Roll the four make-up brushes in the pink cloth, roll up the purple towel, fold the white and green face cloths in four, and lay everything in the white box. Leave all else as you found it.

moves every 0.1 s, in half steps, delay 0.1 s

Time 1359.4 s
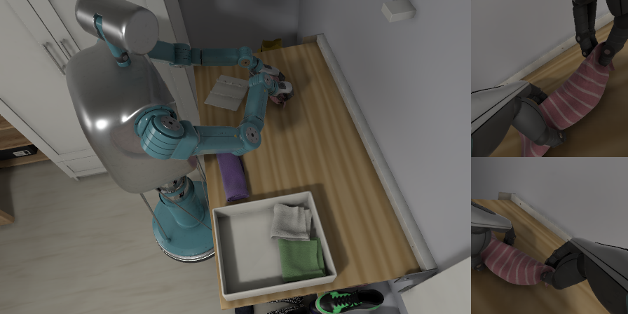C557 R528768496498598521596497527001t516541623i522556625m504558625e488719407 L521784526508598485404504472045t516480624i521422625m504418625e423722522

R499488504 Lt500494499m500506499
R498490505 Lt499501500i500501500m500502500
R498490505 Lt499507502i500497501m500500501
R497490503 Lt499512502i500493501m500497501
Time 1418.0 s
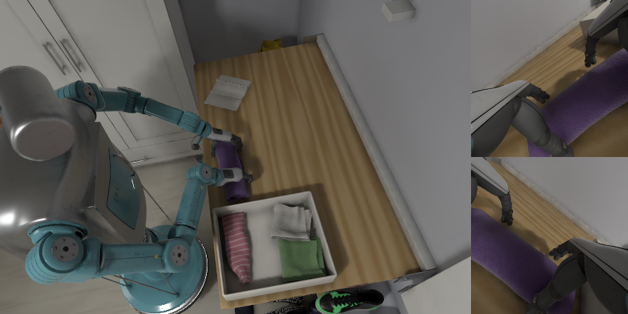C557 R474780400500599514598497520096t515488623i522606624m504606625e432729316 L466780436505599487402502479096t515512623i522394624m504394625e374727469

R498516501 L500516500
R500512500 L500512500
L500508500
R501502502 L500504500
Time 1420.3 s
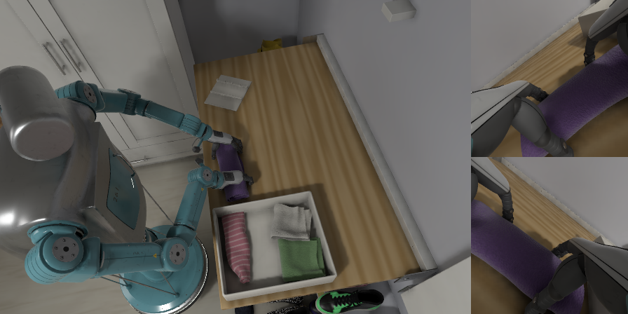C557 R474784400500599515598497520096t515488623i522605624m504606625e431729317 L466783436505599487402502478096t515512623i522394624m504394625e373727468

R500504500499500503500m500500501
hold
hold
hold
R499504498
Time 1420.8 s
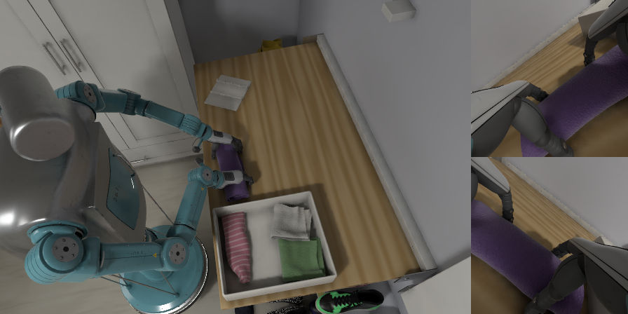C557 R474784400500599514598497520096t515488623i522605624m504606625e431729317 L466783436505599487402502478096t515512623i522394624m504394625e373727468

hold
hold
R500502500
Rm499499500
R500504500
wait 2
Rm500499501
hold
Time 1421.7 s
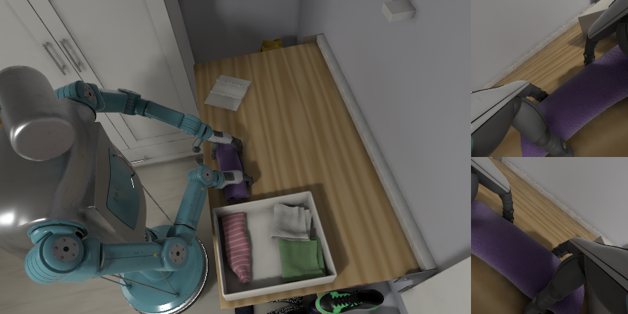C557 R474784400500599514598497521096t515488623i522605624m504606626e431729317 L466783436505599487402502478096t515512623i522394624m504394625e373727468

hold
hold
hold
hold
R499502498
hold
R500504500
Rm500498500
hold
hold
R499502498
hold
R500504500
R500504500m500498500
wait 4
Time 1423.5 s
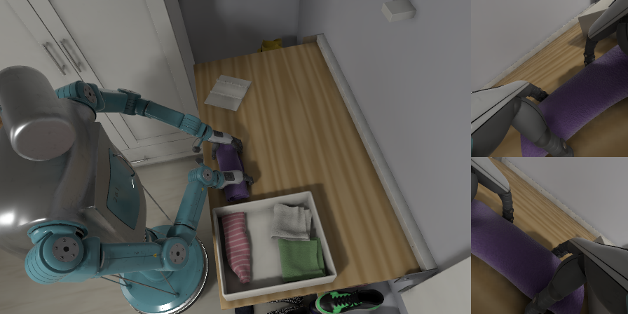C557 R474784400500599514598497520096t515488623i522605624m504606625e431729317 L466783436505599487402502478096t515512623i522395624m504394625e373727468

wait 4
Rm500498501
hold
hold
R500502500i500498501m500499501 Lt500498501i500503501m500503500
Rt500504502i499495502m500498501 L500502500
Rt500509502i499490502m500496500 L500504500t500495502i500505501m500504500
Rt500513503i499489502m500495500 Lt500493502i500503501m500500501
Rt500513503i500490501m500493500 L502504499t500497501i500501500m500501500
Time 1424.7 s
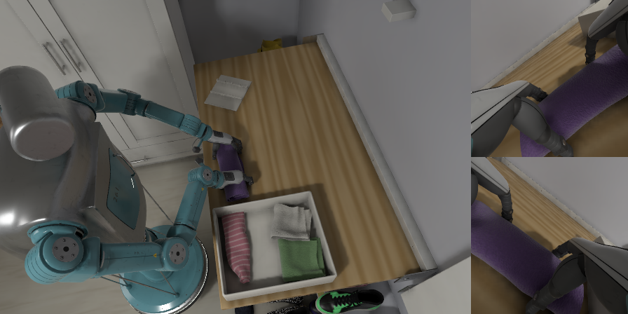C557 R474784400500599514598497520091t515494625i521595627m504604625e431729317 L466784436505599487402502478094t515507624i521399626m504397625e373728468

Rt500510502i500493500m500493501 L502504499t500498500i500501500m500501500
Rt500508502m500494501 Lt500495501i500504501m500503500
Ri500497500m500495501 L500504500t500489502i499507501m500504500
Rt500506501i500498500 Lt500487502i499508501m500506500
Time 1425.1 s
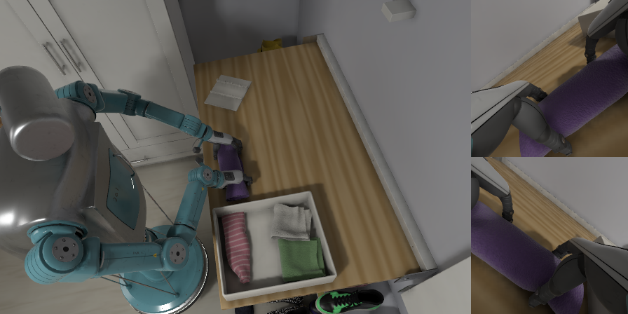C557 R474784400499599514598498521077t515502627i521589627m504600626e431729317 L466784436505599487402503478087t515503625i521403626m504398625e374728468

R499504498m500496500
Lt501490501i500504501
Rt500504500i500499500m500497500 Lt501491500i500503500m500503500
R502504499i500498500
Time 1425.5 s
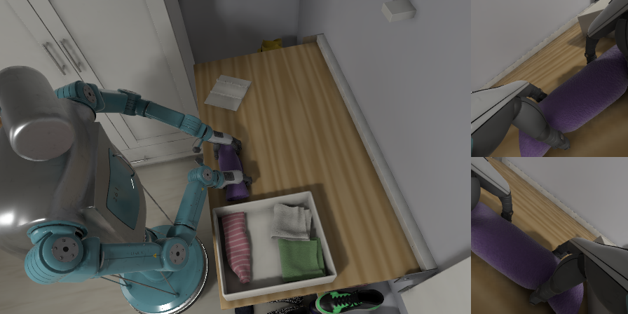C557 R474784400499599514598498521073t515504627i521587627m504597625e431729317 L466784436505599487402502478076t515497626i521409627m504403625e374728468

Rt500504500m500498500 L500504500t500492500
R502502499t500505500m500497500 Lt500492500i500503500m500503500
Ri500498500 L501502502t500492500
Rt500505500m500497500 Li500503500m500503500
Rt500505500i500497500 L501504502t500493499i500503499m500503500
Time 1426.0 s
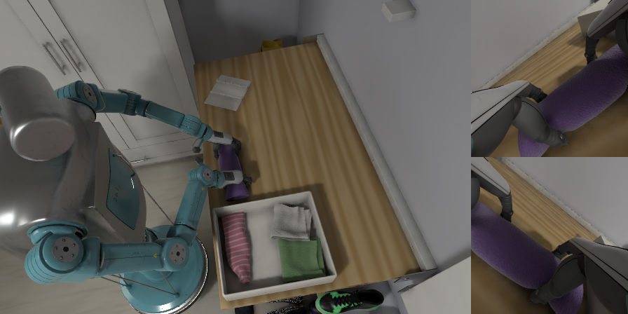C557 R474783400499599514598498521069t515506627i521586627m505594626e431729317 L466784436505599487402502478067t515492626i521412627m504407625e374728468

Rm500498500 Lt500494499i500504499m500503500
Rt500505499i500497499m500498500 Lt500493499i500504499m500503500
Lt500491499i500507499m500506500
Rt500505499i500497499m500498500 Lt500490499i500508500m500507500
Rt500507499i500495500m500495500 Lt500489498i500508499m500508499
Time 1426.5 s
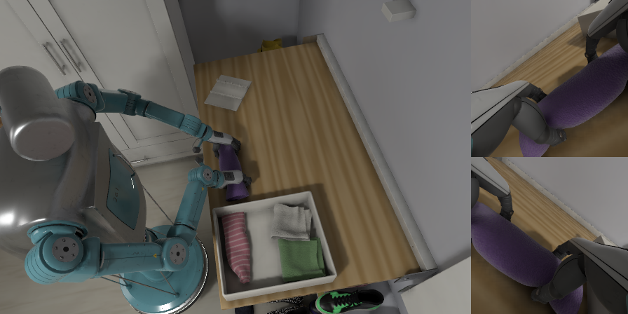C557 R474784400499599514598498521062t515510626i521582626m505591625e431729317 L466784436505599487402502478055t515486625i521418625m504412625e374728468

Rt500508499i500494500m500493500 Li500508499m500508499
Rt500509498i500493499m500492499 Lt500495499m500507500
Rt500510498i500491498m500490499 Lt500499500i500503500
Rt500505499i500493499m500492500
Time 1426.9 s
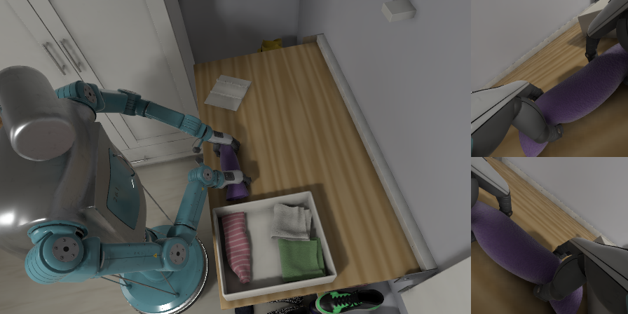C557 R474784400499599514598498521047t516518624i521576625m505584625e431729317 L466784436505599487402502478041t516478623i521425625m504420625e373728468

Rt500502500m500494500 Lt500501500m500503500
Rm500496500
Rt500499500 Lt500501500
Rm499497500
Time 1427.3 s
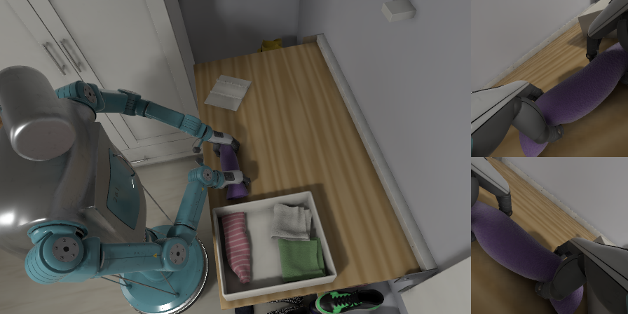C557 R474784400499599514598498521040t516519624i521571625m504576625e431729317 L466784436505599487402503478043t516481624i521425625m504422625e373728468

Ri500500501 Lt500498500i500502500
Ri500502501m500499501 Lt500496500m500503500
Ri500501500 Lt500492500i500505500m500504500
Rt500506500i500496499m500498500 Lt500488498i500507499m500506499
Rt500511498i500492498m500497499 Lt500489498i500508499m500506499
Rt500513498i500492498m500496499 Lt500490498i500507499m500506499
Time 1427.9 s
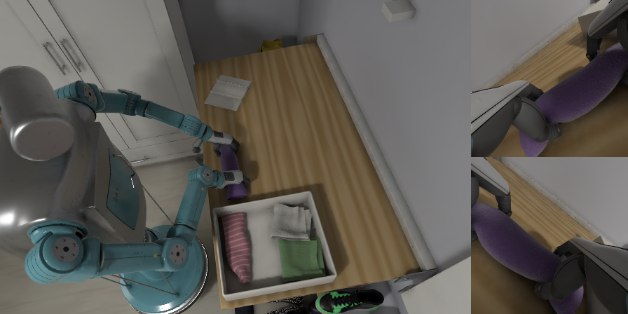C557 R474784400499599514598498520037t516521624i521571625m504576625e431729317 L466784436505599487402503478031t516474623i521430625m504425625e373728468

Rt500511498i500493499m500496499 Lm500505500
Ri500495500m500496500
Rt500504500 Lt500498500
Rt499499500i500499500 Lt500500501i500501500
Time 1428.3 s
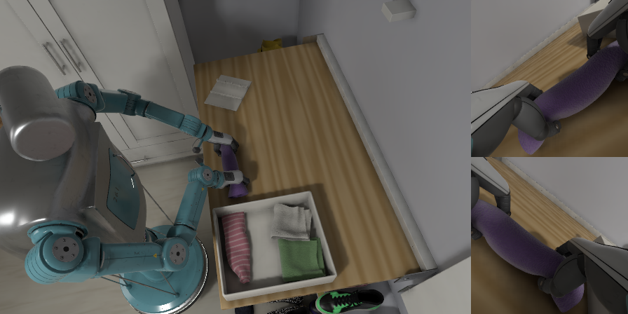C557 R474784400499599514598498520024t516529623i521565625m504571625e431729317 L466784436505599487402502478025t515472624i521433625m504429625e373728468

Rt499498501 Lt500501500
Ri500499500 Lt500501500
Ri500499500 Li500500501
Rt499500500 Lt500501501
Rt499499500 Li500499500
R500498500i500500501 L500500500m500500501
R500494500 L500494500m500501501
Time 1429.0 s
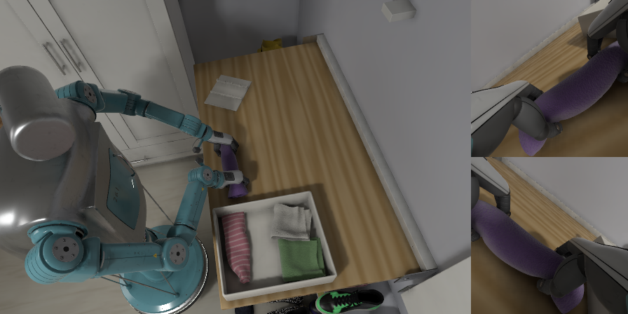C557 R474784400499599514598498520027t516526624i521566625m504570625e431729317 L466784436505599487402502478028t516474624i521432625m504430625e373728468

R500488500 L500488500
R500484500 L500484500
R500484500 L500484500
R500484500 L501486502
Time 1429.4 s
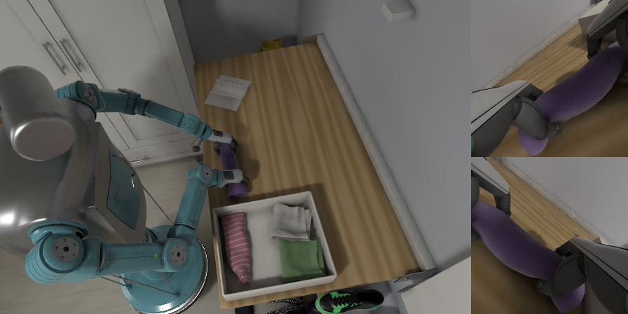C557 R474781400499599514598498520028t515526624i521566626m504570625e432729317 L466781436505599487402502478028t516475625i521432625m504430626e373727469

R501484502 L503484501
R501484502 L502484499
R500484500 L500484500
R500484500 L500484500
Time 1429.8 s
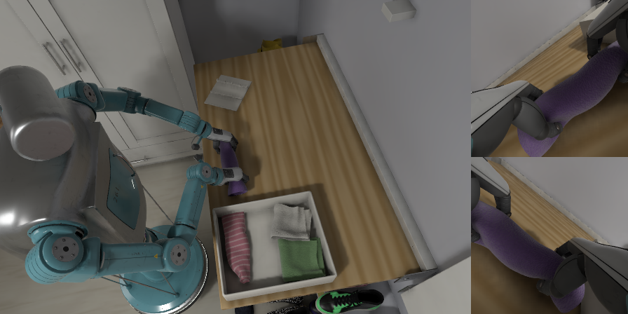C557 R474777400499599514598498520028t515526624i521566626m504570625e432728316 L466777436505599487402502478028t516474625i521432625m504431626e374726470

R500486500 L500486500
hold
hold
hold
